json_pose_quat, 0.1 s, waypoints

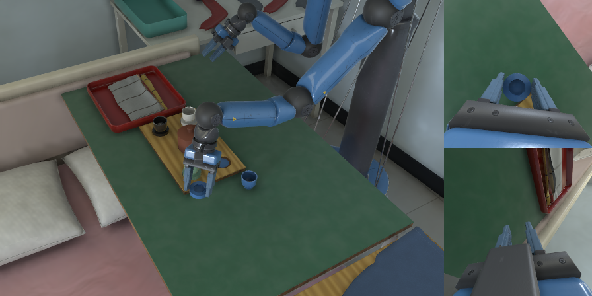R 502 -235 86, 67 0 -75, 75 0 67, 33. L 696 445 75, 21 31 -93, 83 -56 0, 57. Base. Camera 884 1376 1097, -20 -71 -67, -97 25 2
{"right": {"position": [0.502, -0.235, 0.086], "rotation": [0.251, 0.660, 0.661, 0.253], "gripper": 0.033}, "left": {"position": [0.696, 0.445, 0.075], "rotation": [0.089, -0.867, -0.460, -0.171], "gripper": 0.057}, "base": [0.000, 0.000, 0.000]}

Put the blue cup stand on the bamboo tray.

{"right": {"position": [0.502, -0.235, 0.087]}, "left": {"position": [0.682, 0.440, 0.082], "rotation": [0.087, -0.874, -0.447, -0.171], "gripper": 0.051}, "base": [0.001, -0.001, 0.000]}
